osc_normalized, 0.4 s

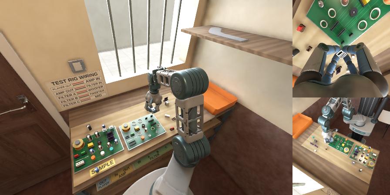R 508 -184 103, 1 0 -100, 100 2 1, 20, tips 0 -19 158, 19 0 157, 0 21 158, -18 0 158. Base. Camera 15 124 714, 67 -35 -65, -46 -89 0

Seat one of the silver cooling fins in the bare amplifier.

[0.010, 0.285, -0.065, 0.000, 0.000, 0.000, 0.93, 0.000, 0.007, -0.003, -0.010, 0.000, -0.004, 0.000, -0.008, -0.005, 0.007, 0.000, -0.004, 0.000, 0.000, 0.000]
